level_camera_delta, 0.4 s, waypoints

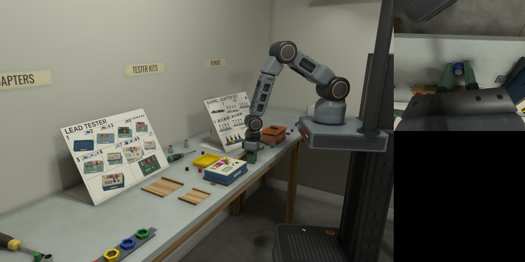R 263 528 1315, 1 100 0, -40 0 -92, 21. Base. Camera 540, 0 28 96, 100 1 0

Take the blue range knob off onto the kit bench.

R500499500500500500513
